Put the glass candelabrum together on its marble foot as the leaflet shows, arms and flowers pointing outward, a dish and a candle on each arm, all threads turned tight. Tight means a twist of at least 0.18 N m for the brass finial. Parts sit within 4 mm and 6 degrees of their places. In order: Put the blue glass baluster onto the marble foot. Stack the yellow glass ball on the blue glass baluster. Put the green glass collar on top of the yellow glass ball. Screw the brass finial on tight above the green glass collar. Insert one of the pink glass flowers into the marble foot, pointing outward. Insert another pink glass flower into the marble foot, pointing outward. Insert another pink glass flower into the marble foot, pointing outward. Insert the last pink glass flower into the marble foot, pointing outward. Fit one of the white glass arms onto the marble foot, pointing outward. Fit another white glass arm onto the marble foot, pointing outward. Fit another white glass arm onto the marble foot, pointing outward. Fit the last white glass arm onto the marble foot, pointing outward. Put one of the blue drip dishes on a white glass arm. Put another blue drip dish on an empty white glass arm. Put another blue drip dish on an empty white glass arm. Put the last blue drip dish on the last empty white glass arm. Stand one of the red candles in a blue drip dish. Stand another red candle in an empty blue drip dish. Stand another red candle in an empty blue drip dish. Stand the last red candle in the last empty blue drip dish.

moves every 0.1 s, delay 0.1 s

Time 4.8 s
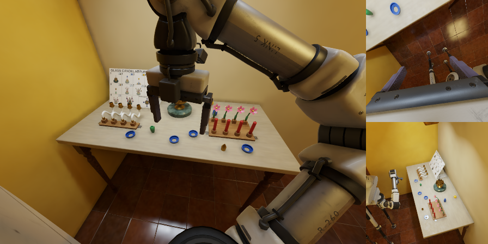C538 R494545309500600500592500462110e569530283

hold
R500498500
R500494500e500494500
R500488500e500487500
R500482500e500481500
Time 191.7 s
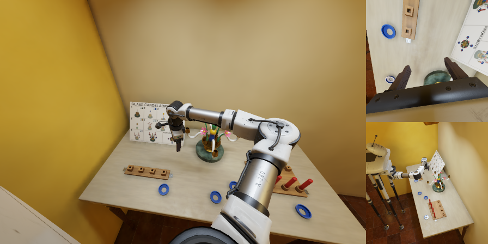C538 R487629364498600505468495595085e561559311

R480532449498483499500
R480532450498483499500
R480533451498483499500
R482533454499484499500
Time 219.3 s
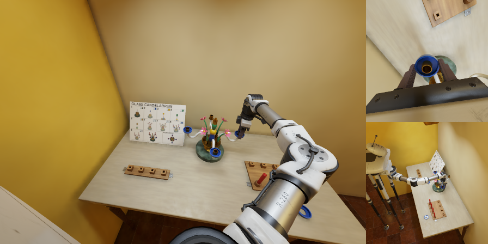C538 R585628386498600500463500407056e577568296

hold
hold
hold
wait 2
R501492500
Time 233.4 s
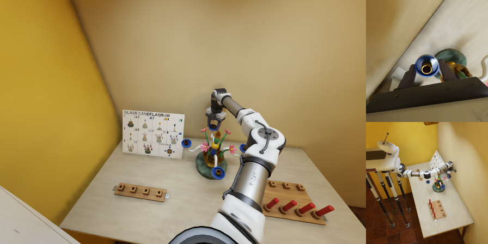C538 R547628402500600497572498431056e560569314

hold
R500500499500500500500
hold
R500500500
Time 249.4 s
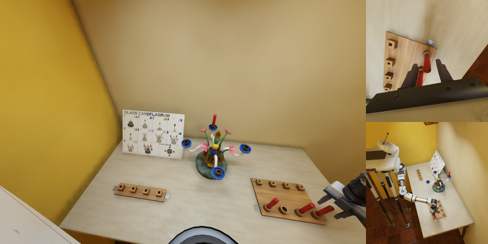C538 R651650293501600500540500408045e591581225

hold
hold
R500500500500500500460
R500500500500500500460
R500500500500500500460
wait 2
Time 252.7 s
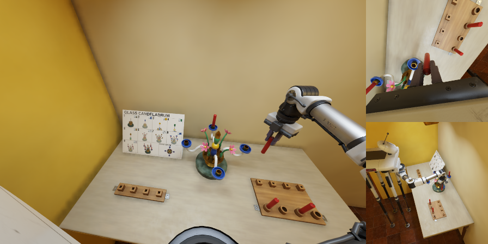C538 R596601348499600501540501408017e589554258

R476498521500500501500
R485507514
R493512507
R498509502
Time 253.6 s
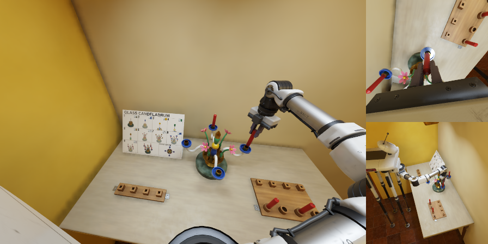C538 R584601358497600501540502408017e587554268

R496502498
R497502498
R499502499
R500503500
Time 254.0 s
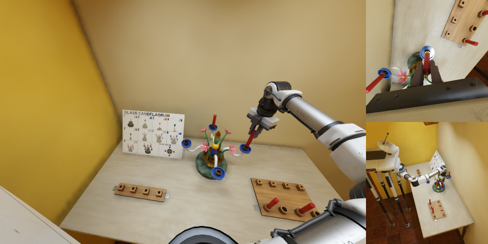C538 R583602357497600501540502408017e587554267

R500504500
R499505500
R500506500
R500506500
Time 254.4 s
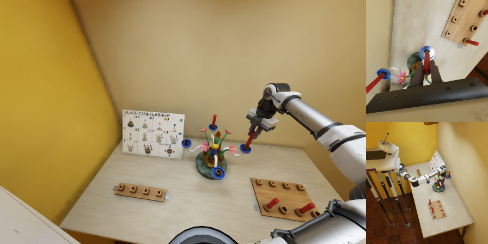C538 R583604357497600501540502408017e588555267

R500506500
R500506500
R500505500
R500505500
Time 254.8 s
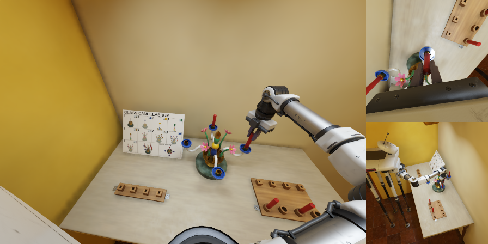C538 R583606357497600501540502408017e588556267

R499506500
R499506500
R499506500
R499504500
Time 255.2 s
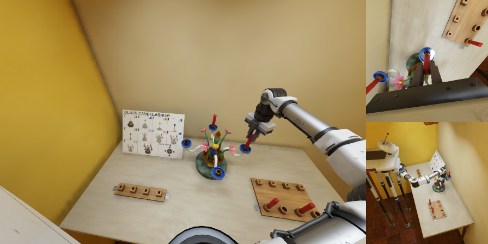C538 R583609357497600501540502408017e588557267

R499502500
hold
hold
R500500500500500500519
hold
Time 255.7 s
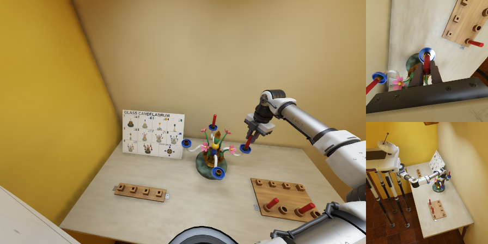C538 R583610357498600501540502408017e588558267

hold
hold
R500500500
hold
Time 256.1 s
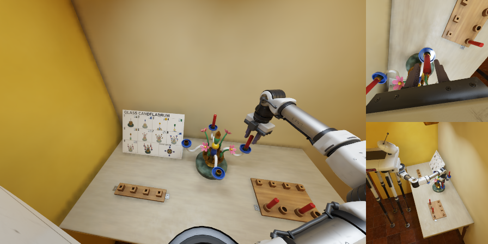C538 R583610357498600501540502408036e588558267

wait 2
R500491500
R500480500
R502469497
R507465492500500500509
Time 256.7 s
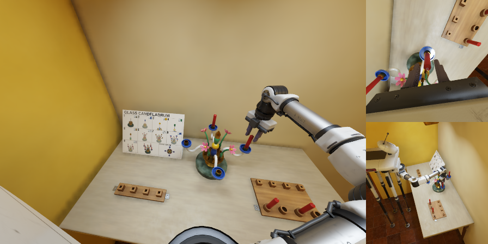C538 R583604357498600501540502408036e588556267

R520477478501500500500
R533495463
R540510455
R540518454500500500500
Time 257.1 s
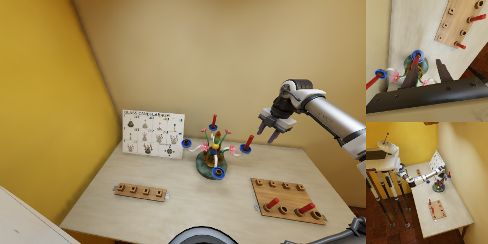C538 R593597346498600502540503408045e589552258

R538524455
R536527456
R536528456499500499500
R536529456
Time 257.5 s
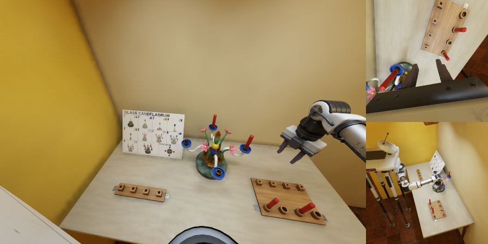C538 R609608326498600502540503408045e591558239

R536529456
R535530457499500499500
R533531460
R530531463
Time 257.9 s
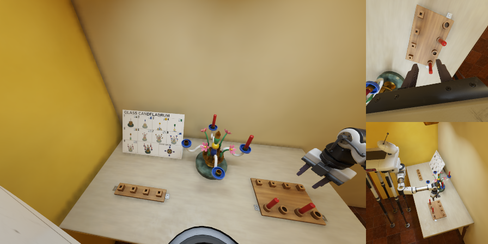C538 R624620308499600501540501409045e590565225

R524529471
R516526481499500499500
R509522490
R504517495
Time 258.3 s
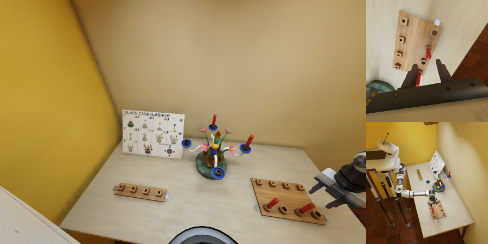C538 R633632296500600500540500409045e589572218

R501510498
hold
hold
hold
R500507500
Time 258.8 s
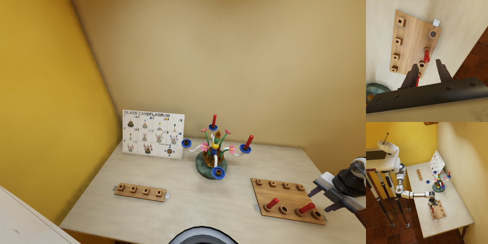C538 R633636296500600500540500409045e589574217

R500515500
R500522501
R500524501501500499500
R500522500
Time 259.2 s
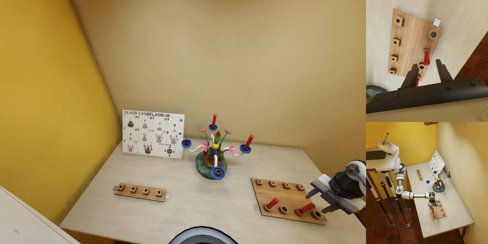C538 R633641296500600500540500409045e589577217

R500517500500500499500
R499514500
R500510500
R500505500
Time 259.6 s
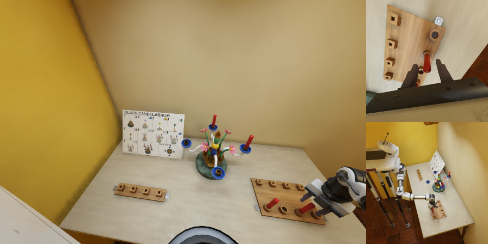C538 R633650296501600500540499409045e589580217

hold
R500500500
R500500500500500500460
R500500500500500500460
R500500500500500500460
hold
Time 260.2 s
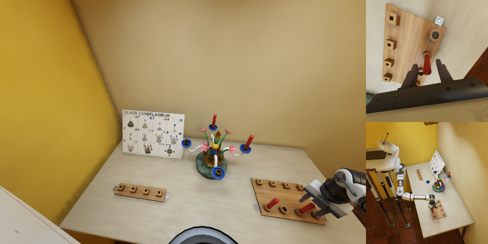C538 R633651296501600500540499409045e589581217

hold
R500500500500500500470
hold
hold
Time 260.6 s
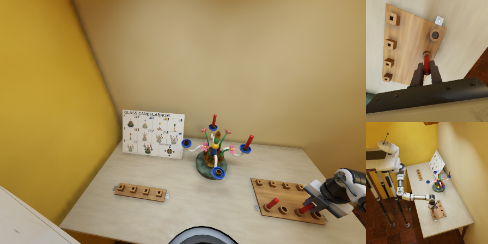C538 R633651296501600500540499409017e589581217

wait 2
R500492500
R500484500
R500480500
R499479500
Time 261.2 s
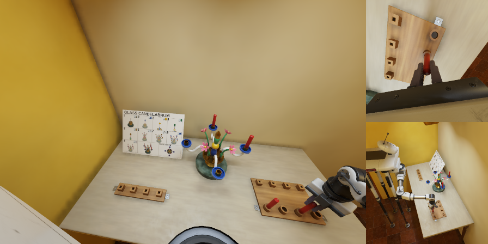C538 R633647296501600500540499409017e589579217

R493475503
R484470506501500500500
R471467512502500499500
R461466516503500498500
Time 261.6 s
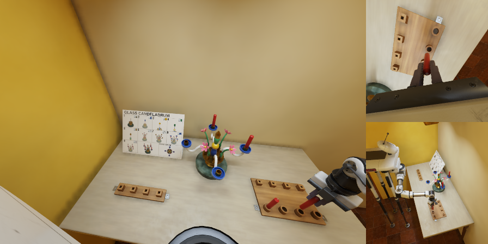C538 R629635298502600501540500408017e589574216

R453467519
R449468520502500499500
R446470519502500500500
R444472517
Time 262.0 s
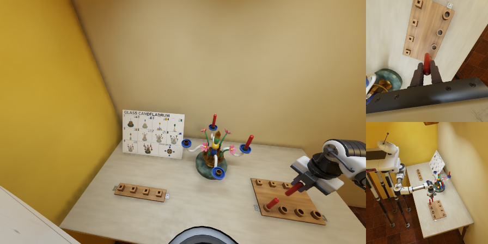C538 R608621306505600505540502409017e587566215

R443474516
R442476516
R442477515
R441477513500500502500
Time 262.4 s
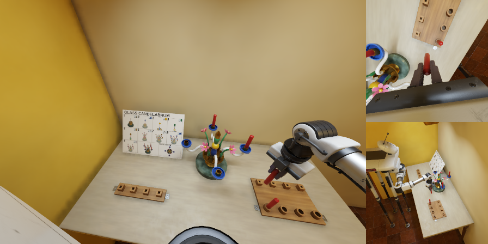C538 R584610313505600505540503409017e587558219

R440478513499500502500
R440479513498500502500
R442481512
R446484511499500502500
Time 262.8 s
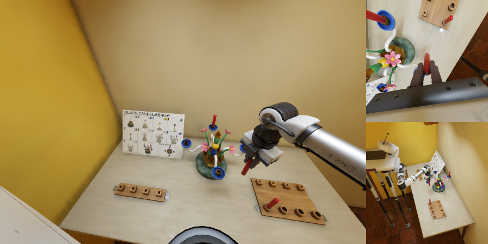C538 R559601319503600504540502408017e588550230

R454492510499500503500e500493532
R463500508e505509531
R477508505e506515522
R489512503
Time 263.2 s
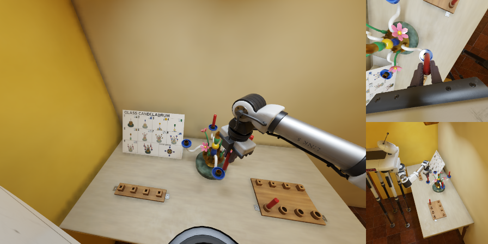C538 R540599322500600503540502408017e588547243

R496508501
hold
R500500500
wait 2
R498501500
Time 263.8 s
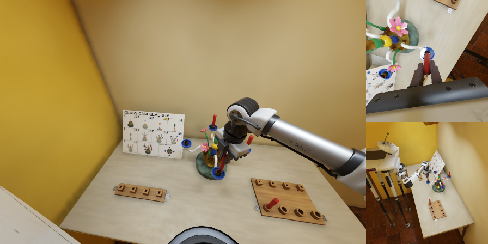C538 R539602323500600503540502408017e589550246

R496502499
R496503498500500499500
R496502498
R498501499
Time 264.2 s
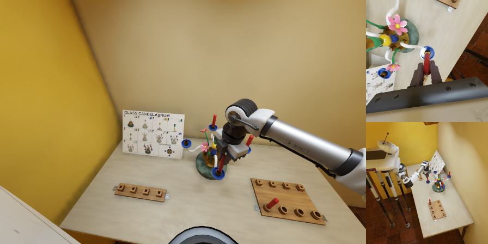C538 R538603323501600503540502408017e589549247

R499502500
R500504500
R500505500
R500505500
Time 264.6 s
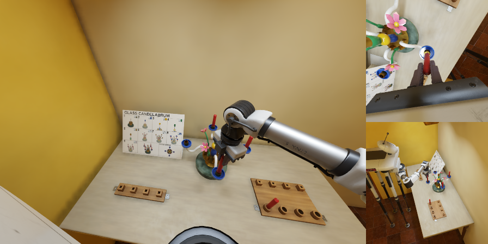C538 R537604322501600503540502408017e589550247

R500506500
R500506500
R500506500
R500506501
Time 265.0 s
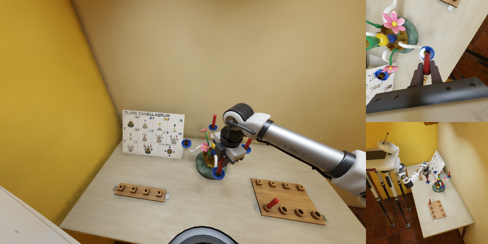C538 R537606322501600503540502408017e589551247

R500506501
R500505500
R500505500501500500500
R500506500
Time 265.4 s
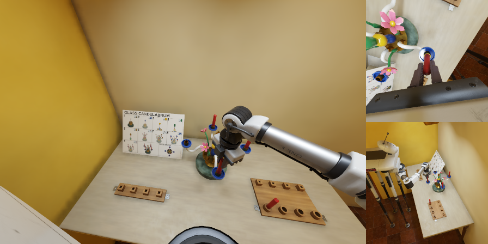C538 R537609323501600503540502408017e589552248

R500505501
hold
hold
hold
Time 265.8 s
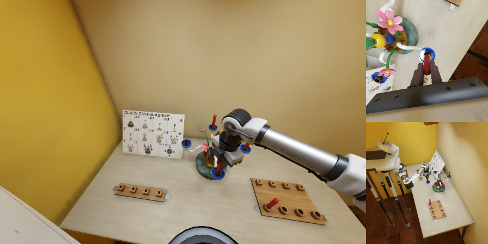C538 R537610323501600503540502408017e590552248

R500500500500500500519
hold
hold
hold
hold
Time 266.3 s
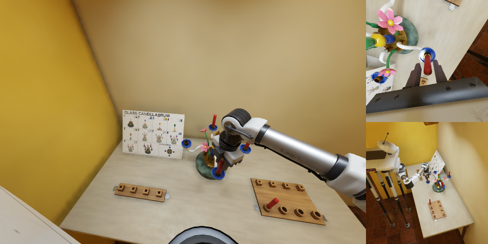C538 R537610323501600503540502408036e590552248

hold
hold
hold
R500491500
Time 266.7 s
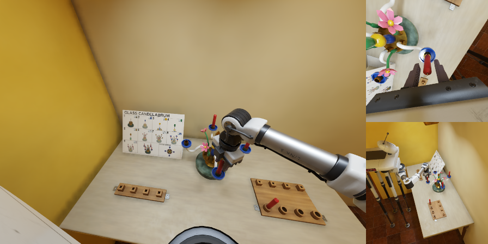C538 R537610323501600503540502408036e590552248

R501480500
R504469500
R510467498500500500509
R528483493
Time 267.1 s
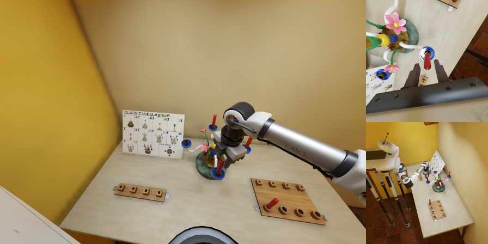C538 R538603323501600503540503408036e589550247

R547504487
R555520483
R555527482
R553529482499500500500
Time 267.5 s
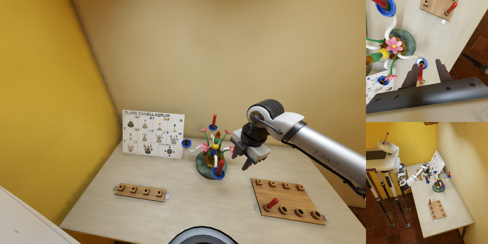C538 R554602318501600503540503408045e590555233

R552531482
R552532481499500500500
R551532481499500500500
R549532482
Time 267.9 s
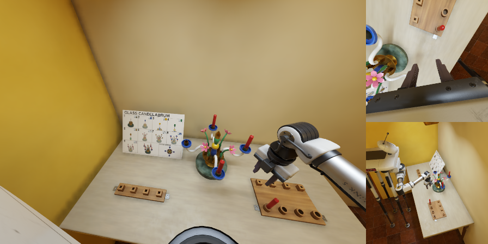C538 R577615309500600502540502408045e589566219

R544533484499500499500
R534531488
R523528492
R512523496
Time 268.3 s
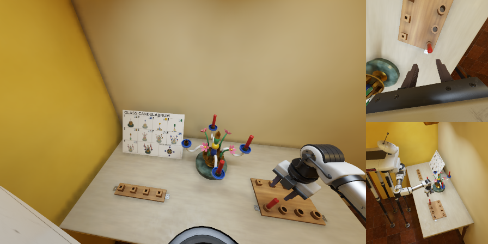C538 R595629302500600500540500408045e587574212

R505518499500500500500
R502510500
hold
hold
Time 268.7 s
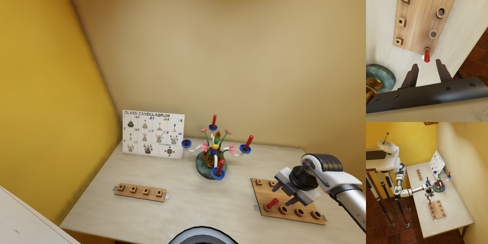C538 R599636301500600500540500408045e587578211

hold
R499507500
R499515500
R499522500500500499500
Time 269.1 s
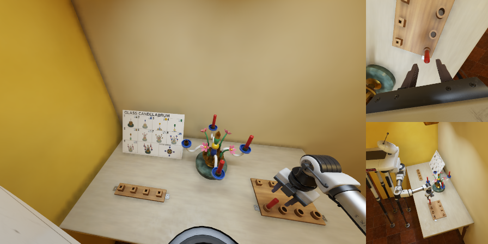C538 R599638301500600500540500408045e587578211

R500524501
R500523500
R500518500
R500513500500500499500
